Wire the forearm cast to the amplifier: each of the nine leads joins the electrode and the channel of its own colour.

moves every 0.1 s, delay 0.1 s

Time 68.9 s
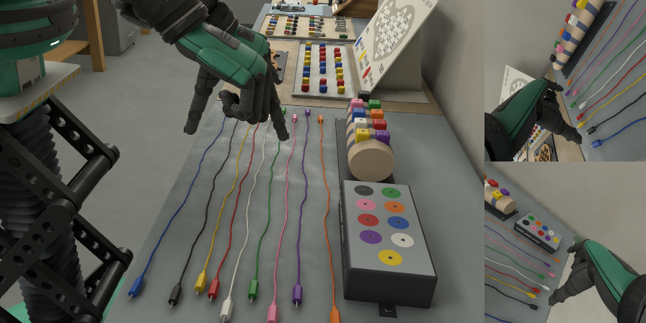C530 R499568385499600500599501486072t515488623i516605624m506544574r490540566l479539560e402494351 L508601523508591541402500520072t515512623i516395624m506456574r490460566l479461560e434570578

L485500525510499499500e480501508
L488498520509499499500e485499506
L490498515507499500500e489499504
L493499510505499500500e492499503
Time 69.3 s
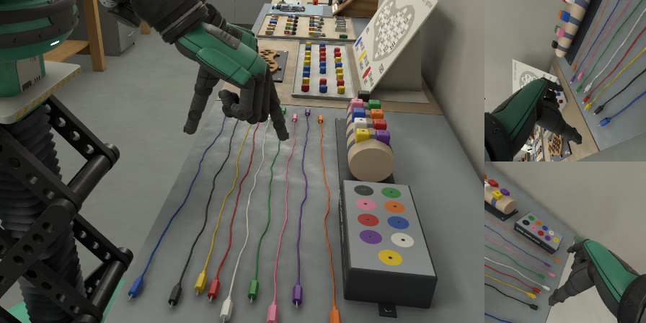C530 R499568385500600500599500486072t515488623i516605624m506544574r490540566l479539560e402494351 L502600533510584553402500519072t515512623i516395624m506456574r490460566l479461560e425570582

L497499506e496500501
L499500503e498500500
hold
hold
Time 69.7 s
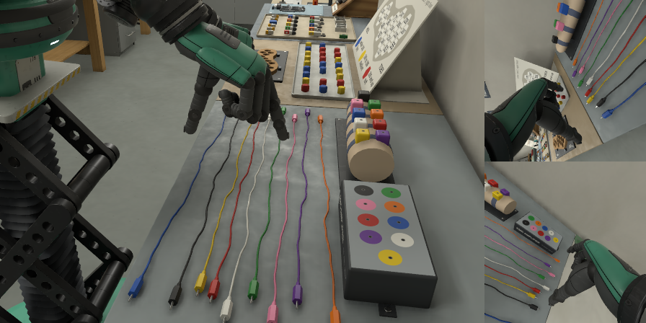C530 R499568385500600500599500486072t515488623i516605624m506544574r490540566l479539560e402494351 L501600537509582556402499518072t515512623i516395624m506456574r490460566l479461560e423570582

hold
R499501499
R497504494498500501500
R492509486496501501500e493510494
R487515478493501502500e489519490
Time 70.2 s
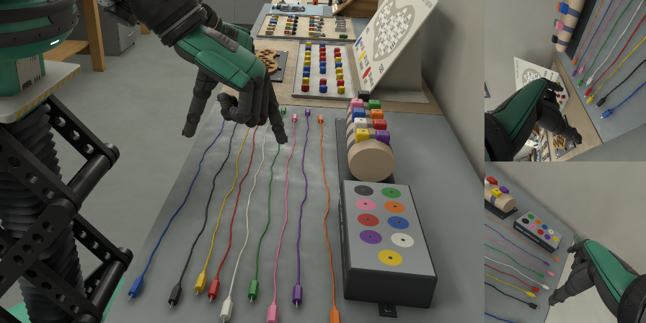C530 R499569384499600499599501486072t515488623i516605624m506544574r490540566l479539560e401494351 L501600537509582556402499518072t515512623i516395624m506456574r490460566l479461560e423570582

R481521471491501503500e484527487
R476527467488501505500e483532487
R473532467486501505500e481539487
R471536471485501506500e481546488
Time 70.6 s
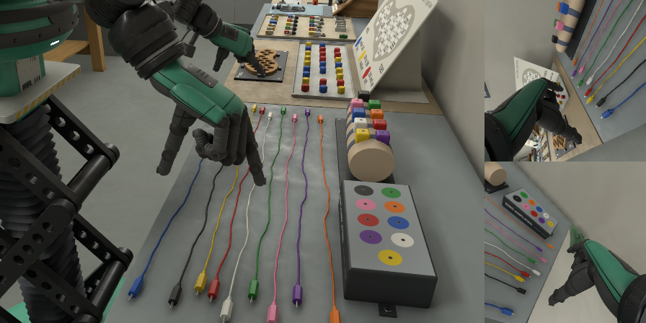C530 R490578371494599485599503484072t515488623i516605624m506544574r490540566l479539560e396504346 L501600537509582556402499518072t515512623i516395624m506456574r490460566l479461560e423570582

R471537478485500506500e483552491
R472536486485500506500e484556495
R474534496485499505500e486559500
R478530505486499504500e489561504
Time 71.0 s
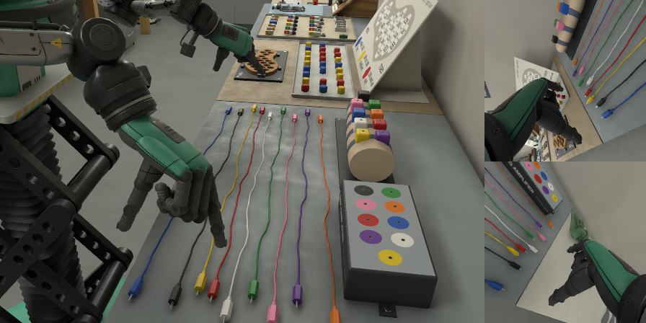C530 R480590363488594468598507483072t515488623i516605624m506544574r490540566l479539560e388525342 L501600537509582556402499518072t515512623i516395624m506456574r490460566l479461560e423570582

R483522514487499502500e493560509
R486517520489499501500e497559514
R491510525491499499500e500554517
R494505526492500499500e504549519
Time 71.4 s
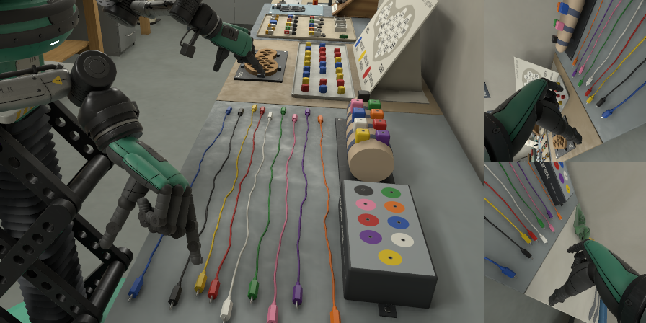C530 R473600366486587452598507483072t515488623i516605624m506544574r490540566l479539560e385548345 L501600537509582556402499518072t515512623i516395624m506456574r490460566l479461560e423570582

R495501525494501498500e506540519
R496498522495501498500e506531516
R497498517497501498500e504522513
R499497511e503514509
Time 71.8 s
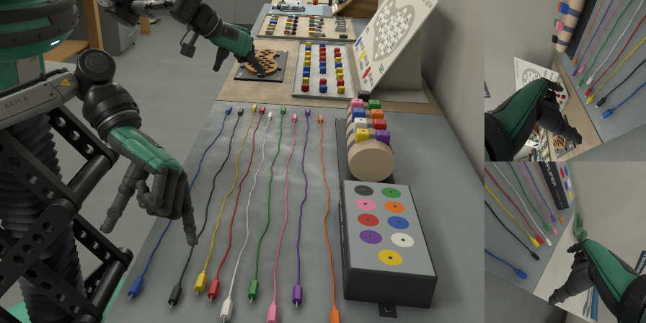C530 R471601376488583445598503482072t515488623i516605624m506544574r490540566l479539560e387565353 L501600537509582556402499518072t515512623i516395624m506456574r490460566l479461560e423570582

R500498505e502507504
hold
hold
hold
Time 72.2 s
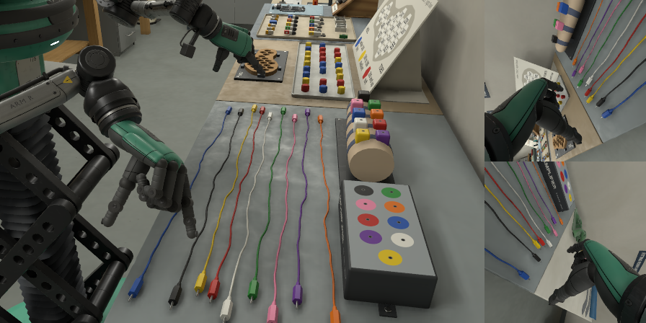C530 R471600379488582444598501482072t515488623i516605624m506544574r490540566l479539560e388569355 L501600537509582556402499518072t515512623i516395624m506456574r490460566l479461560e423570582

hold
R498502500t500503501i500497501 L498501500498500500500t500497501i500503501
R497503500t500509501i499492501 L497502500497500500500t500491501i500508501
R496504501t500511501i500489501 L496504501495500501500t500489501i500511501
R497504501t500512500i500488500 L496504501495501501500t500488500i500512500
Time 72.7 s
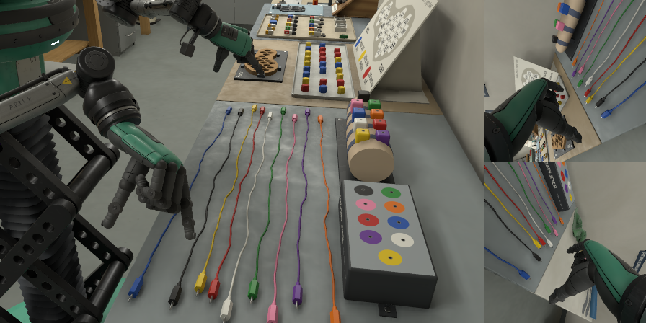C530 R470601379488582444598502482067t515491624i515602625m506544574r490540566l479539560e387568355 L500601537509583555402499518067t515509624i516398625m506456574r490460566l479461560e422570583

R497505501499500499500t500511500i500487500 L496504502494500501500t500489500i500513500
R496505500t500512500i500487500 L497504502494500501500t499488500i499513500
R496505500t500514500i500486500 L497504502494500501500t500486500i500514500
R496505500t500513500i500487500 L496504502495500501500t500487500i500513500
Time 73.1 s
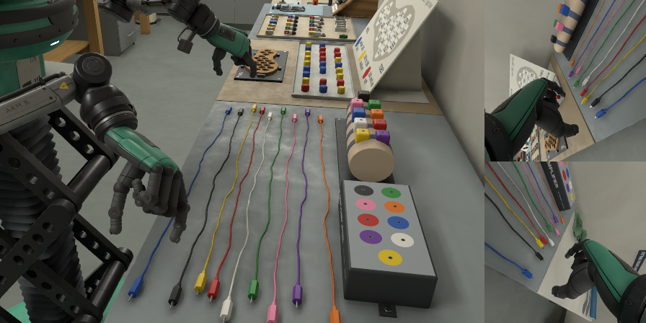C530 R469603379489582444598501482044t515506624i515585625m506544574r490540566l479539560e386568355 L499602537508587548402499518044t515494624i515415625m506456574r490460566l479461560e419567585

R496505501t500511500i500488500 L496504501495500500500t500489500i500512500e492491506
R496505501t500509500i500489500 L496505501495500500500t500491500i500511500
R496505501t500508500i500496500 L496505502494500501500t500492500i500504500
R496506501t500508500i500496500 L496505502494500501500t500492500i500504500
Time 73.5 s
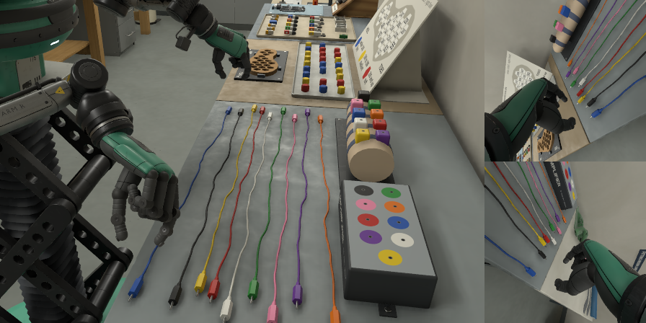C530 R467604379489582444598500482024t515519624i515572625m506544574r490540566l479539560e384567354 L497604537507590542402500518024t515481624i515428625m506456574r490460566l479461560e415564588

R496506501t500503499i500494499l500500499 L496505502494500501500t500497499i500506499
R496507500t502519494i503478493m500500498r500501498l500500498 L496506501495500501500t502481494i503522493m500500498r500499498l500499498
R496508500t500502500i500498500m501500500r500501500l500501500 L496508501495500501500t500498500i500501500m500500501r500499500l500499500
R496509500t501513497i501490497m500500499r500501499l500500499 L497509502496500500500t501487497i501510497m500500499r500500499l500500499
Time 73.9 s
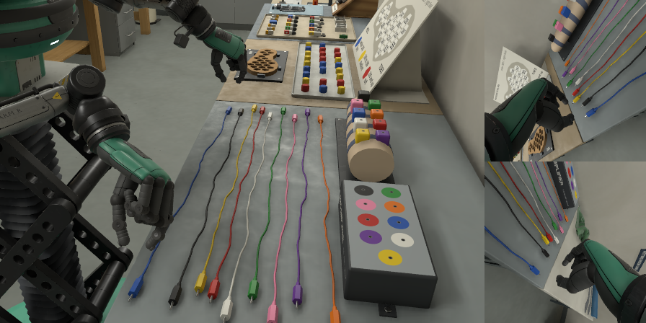C530 R466607379489582444598500481008t516529623i516561624m506544574r490540566l479539559e383567354 L495607538506594534402500518008t515471623i516439624m506456574r490460566l479461559e411562589

R497509501t499492503i498511504m500500501r500500501l500500501 L497510502497500500500t499508503i498489504m500500501r500500501l500500501
R497510501t499495502 L497510501497500500500
R498510500t499492502 L497510500t499508502
R498510500 L498509501499500500500e497498501
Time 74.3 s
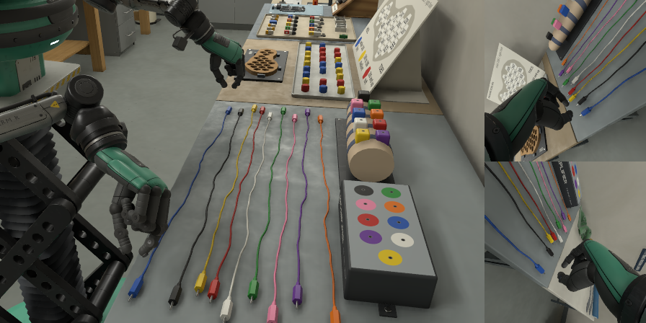C530 R464611380489582444598500481006t515531624i516562625m506544574r490540566l479539559e382567355 L494611538505596529402500518007t515469624i516438625m506456574r490460566l479461559e407563589

R498509500 L498508501499500501500
R498508501 L498508500
R498507500 L499507500498500500500
R499506500 L499506500
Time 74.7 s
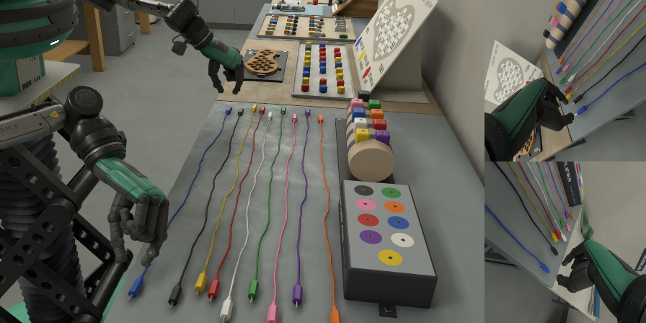C530 R463615380489582444598500481011t515528624i515565626m506544574r490540566l479539560e381568355 L493614538505596528402500518011t515472624i515435626m506456574r490460566l479461560e406562589

R499505500 L499505501
R499505500 L498505501
L499503500
L500501500499500500500
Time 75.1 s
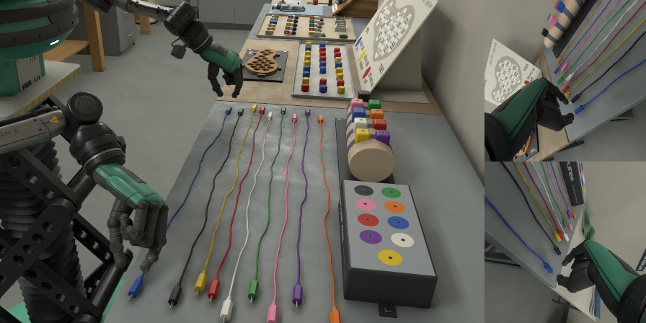C530 R463617380489582444598500481011t515528624i515565626m506544574r490540566l479539560e380568356 L493617538505596526402500518011t515472624i515435626m506456574r490460566l479461560e405563589

hold
L500500500
hold
R500502501500499499500 L500503499503501500500
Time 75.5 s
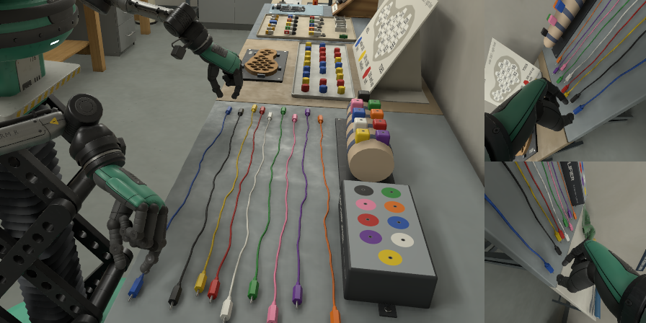C530 R463617380489582444598500481011t515528624i515565626m506544574r490540566l479539560e380568356 L493617538505597525402500518011t515472624i515435626m506456574r490460566l479461560e404563589

R500505503 L499507498508501499500
R500509504 L499511497512501498500
R500509504 L499512496512501498500
R500510502 L500513497509502498500
